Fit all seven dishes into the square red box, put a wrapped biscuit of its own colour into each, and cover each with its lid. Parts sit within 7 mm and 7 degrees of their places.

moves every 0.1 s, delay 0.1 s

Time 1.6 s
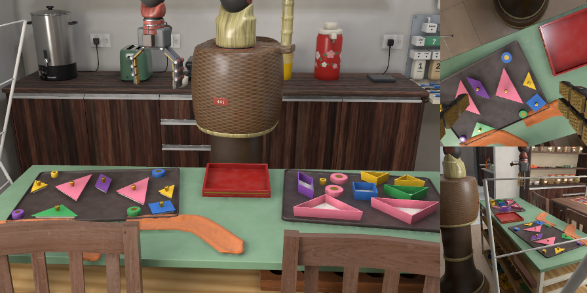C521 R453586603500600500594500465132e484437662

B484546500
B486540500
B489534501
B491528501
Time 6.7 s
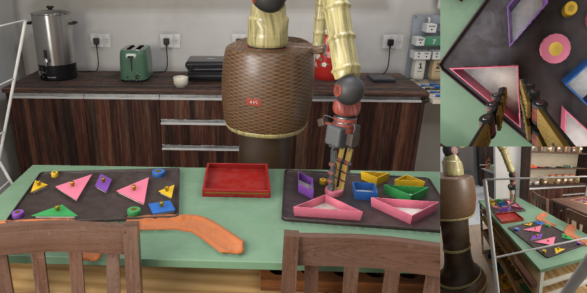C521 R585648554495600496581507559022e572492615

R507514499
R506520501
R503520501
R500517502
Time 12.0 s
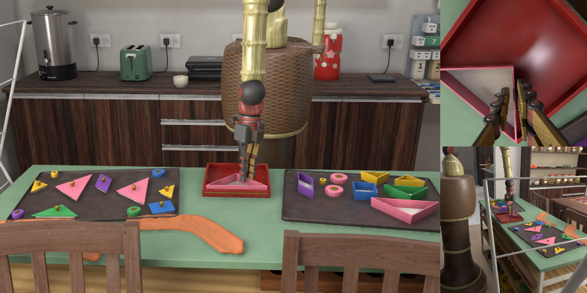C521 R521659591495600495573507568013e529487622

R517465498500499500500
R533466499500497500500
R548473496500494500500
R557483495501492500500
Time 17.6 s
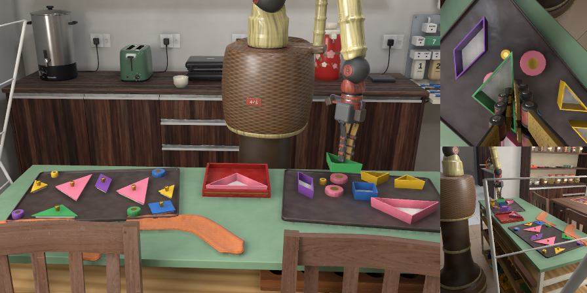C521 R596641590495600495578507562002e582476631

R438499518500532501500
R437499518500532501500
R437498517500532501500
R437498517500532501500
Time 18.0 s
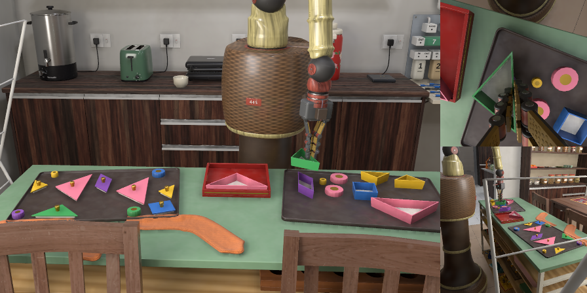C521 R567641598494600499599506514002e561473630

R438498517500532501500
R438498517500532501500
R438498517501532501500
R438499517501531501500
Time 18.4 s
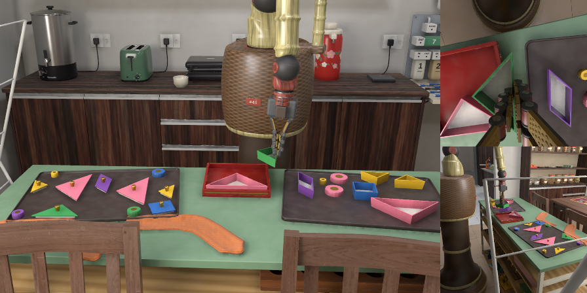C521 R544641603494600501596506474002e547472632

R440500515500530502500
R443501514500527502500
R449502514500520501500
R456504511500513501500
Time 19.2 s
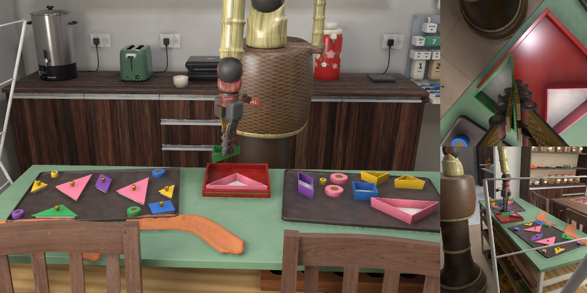C521 R503646614496600505567507426002e515477636

R497505502
hold
hold
hold
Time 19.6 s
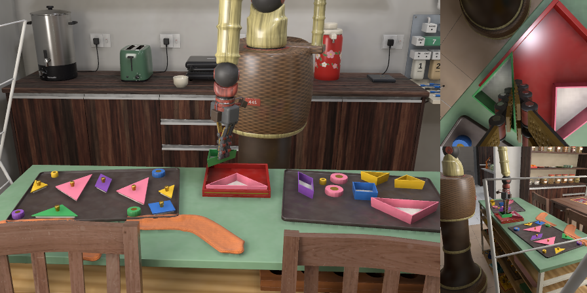C521 R501648614495600505567507426002e515478636

R499504501
R498510501
R499514501
R499513501500499500500
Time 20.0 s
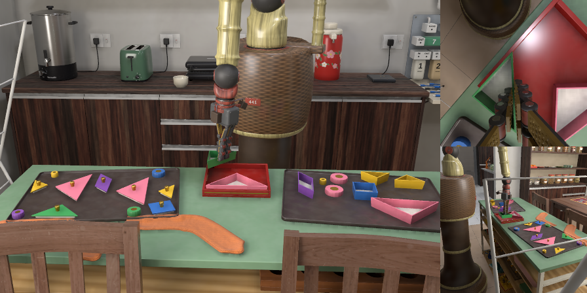C521 R501651614495600505567507426002e514482635

R500512502
R500511501
R500510501
R500508501500500500510
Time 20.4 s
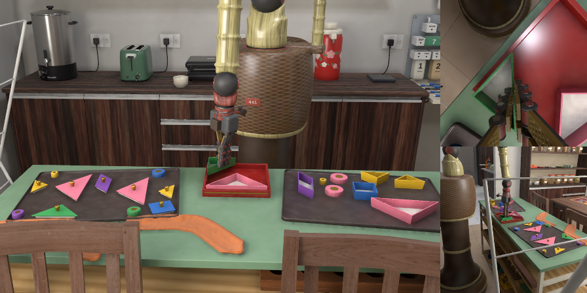C521 R501657614495600506568508427002e513487634

R500503501499500500507
R500500502
Re499500493
hold
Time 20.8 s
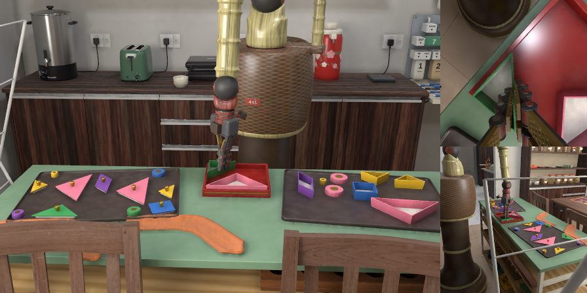C521 R501659614495600505568507427003e513488633

hold
hold
hold
R500485501500500500509
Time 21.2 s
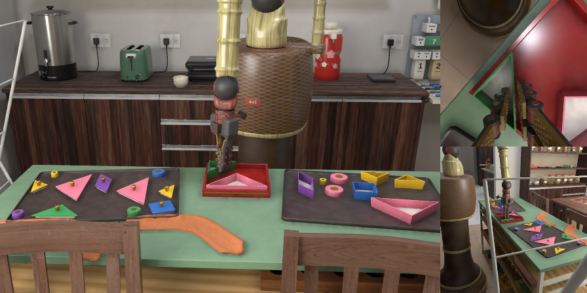C521 R501659614495600505568507427013e513488633

R504472499
R519463493500498500500
R537465488500495500500
R552473482499491499500
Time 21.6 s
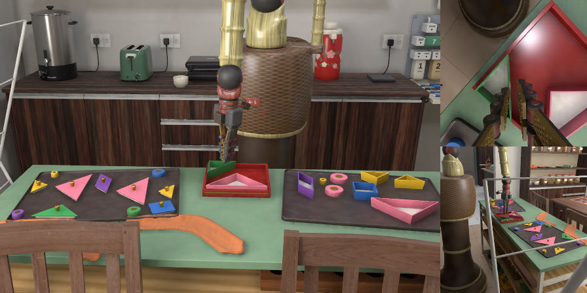C521 R508646611495600504570507429014e521477635

R560484479499488498500
R563493478499487497500
R563497477498487497500
R563498478498487496500
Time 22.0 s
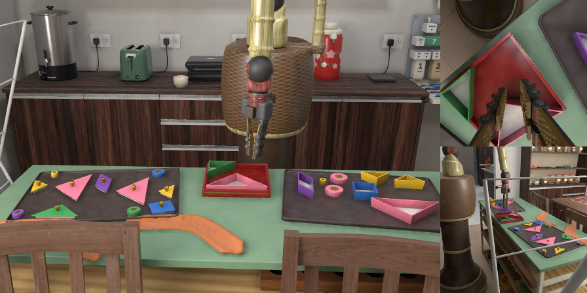C521 R534642602496600502581504442022e539473631

R563499478498486496500
R563499478498486496500
R564499478499486496500
R564498477499487496500
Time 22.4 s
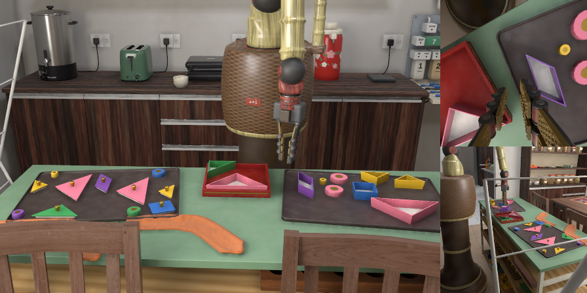C521 R560642592500600500591500459022e556475628

R564499478499487496500
R562500478499487496500
R560501479499487496500
R554502481499489496500
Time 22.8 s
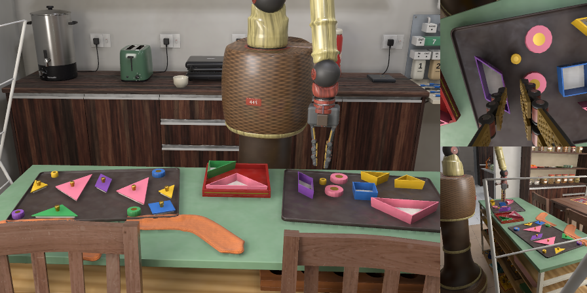C521 R586643583503600500597497476022e571479627

R547503484499492497500
R538505487499495498500
R529507490499497498500
R518509494
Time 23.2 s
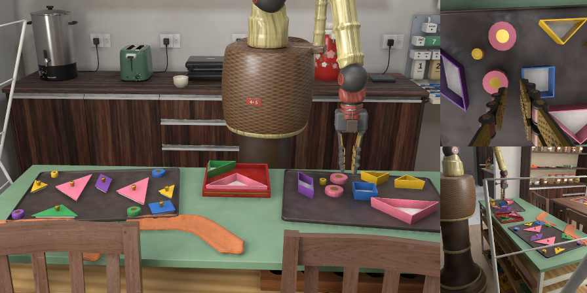C521 R603646577506600499599494485022e580485626

R510508496
R504505500
hold
hold
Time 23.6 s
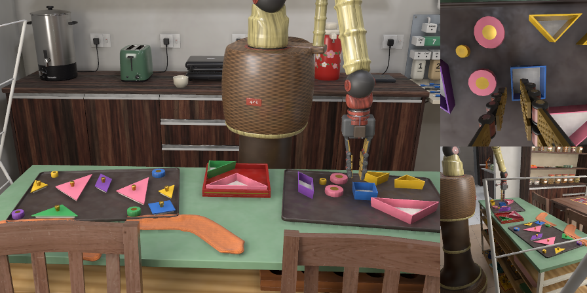C521 R606648576506600499599493485022e581488625

R499498502500500500500
hold
hold
R500507501
R500516501
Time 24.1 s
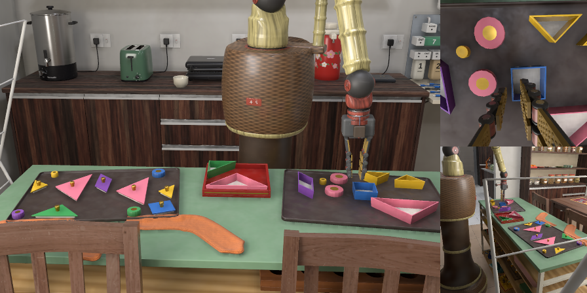C521 R606648576506600499599494485022e581489624

R499521502
R500518501
R499514502
R499510502499500500478
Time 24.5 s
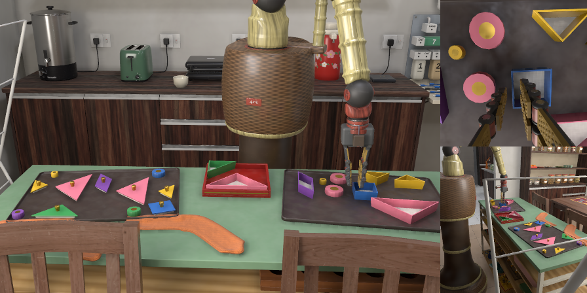C521 R606657576506600500599494485022e582496622

R499505501
Re502507493
R500499501
hold
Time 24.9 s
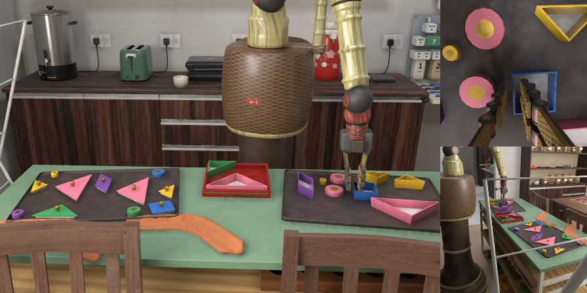C521 R606660576506600499599494485022e583497621

hold
hold
hold
hold
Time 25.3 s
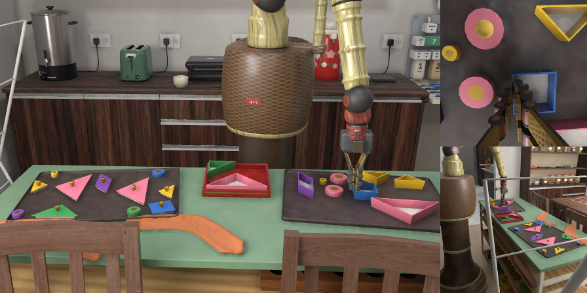C521 R606660576506600499599494485003e583497621

R499485501
R498472501
R493462501500499499500
R482463505501498500500
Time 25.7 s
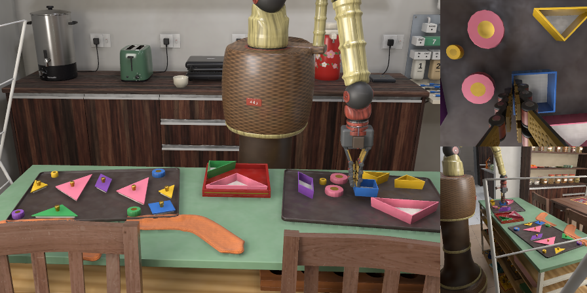C521 R606653576506600498599493485002e581489624

R464469508500495500500
R448479510500490500500
R438488512501486500500
R436492512501484500500
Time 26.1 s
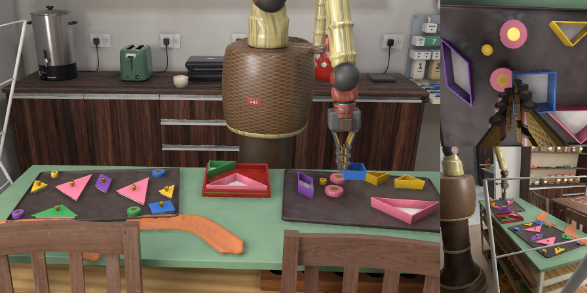C521 R589642579507600499600493496002e568479626

R436496513500484500500
R436498513500483501500
R435499512500483501500
R435499512500483501500
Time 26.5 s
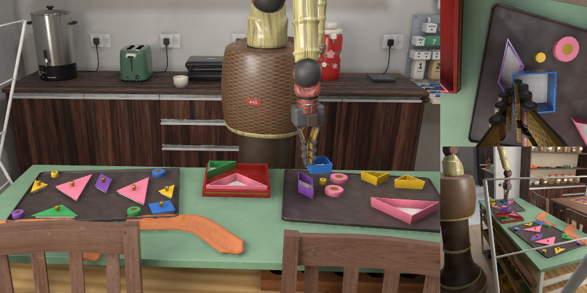C521 R563641583508600501598492519002e551477626

R435499513500483501500
R435498513500482501500
R435498512500482501500
R435499512500483501500
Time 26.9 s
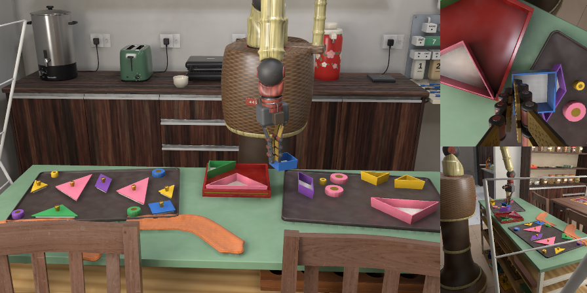C521 R536641588507600503590492543002e533476629

R437501512500484501500
R440502511500484501500
R446503510500487501500
R453505509500490501500
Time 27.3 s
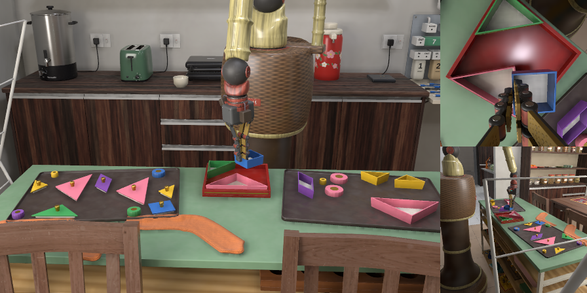C521 R510642592506600504578492562002e517478632

R463508507500494501500
R471510506
R482511504500499501500
R490510502
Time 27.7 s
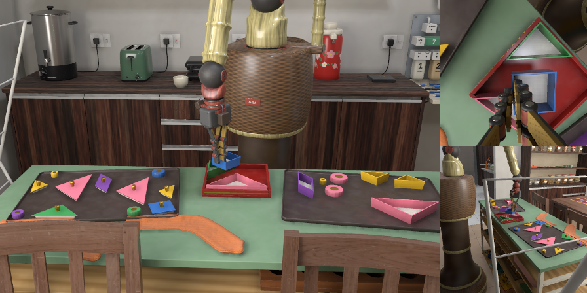C521 R496646595506600505573493567002e509482632

hold
hold
R500498501
hold
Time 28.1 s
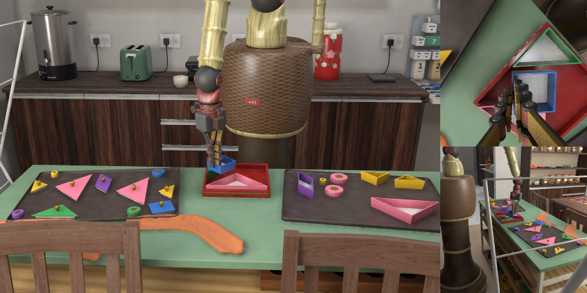C521 R494648595505600505573493568002e508484632

R500499501
hold
hold
R501499500
hold
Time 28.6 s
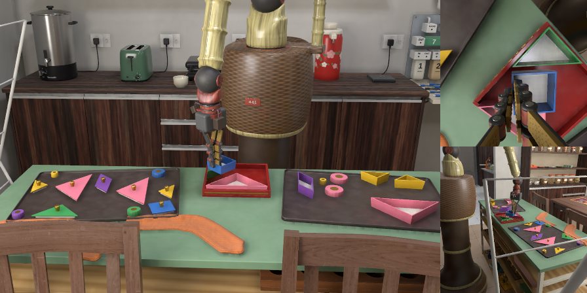C521 R494648595505600505573493568002e508484632

hold
hold
R499504502
R499509503
R500513503
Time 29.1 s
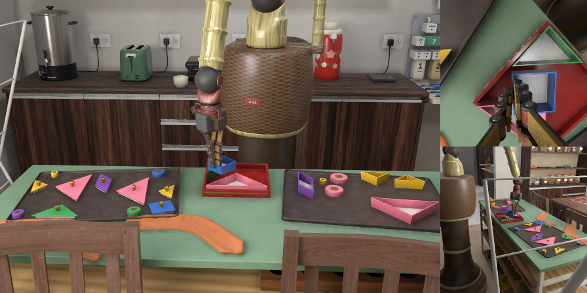C521 R494650595505600505573493568002e508486631

R500512501
R500512501500500501500
R500511501
R500509501
